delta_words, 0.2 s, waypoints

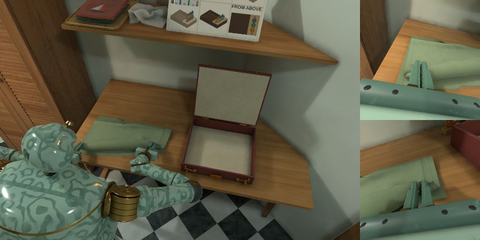R -130 1123 817, 25 41 88, 96 1 -28, 9. L -524 1117 809, 27 29 92, 96 0 -28, 3. Base. Camera 1184, 1 75 66, 100 -1 0

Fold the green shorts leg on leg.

R left 1 down 9 tipnear 2 close 4 L left 1 down 17 near 1 tipnear 1 tipleft 1 close 3 B500500500
